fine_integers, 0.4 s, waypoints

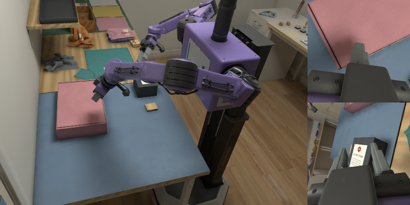R 251 -379 148, 56 74 -38, 36 -63 -69, 50. L 552 -78 158, 41 -33 -85, -62 -79 0, 0. Base. Camera 631 825 896, -28 -71 -64, -95 31 7
25128,-37917,14751,-20672,-855,-8896,4975,55239,-7773,15829,27035,-9352,7596,0,0,0,0

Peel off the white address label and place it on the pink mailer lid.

15544,-36203,11576,-17593,3835,-8267,4675,55267,-7772,15845,27067,-9334,7571,0,2,-1,1
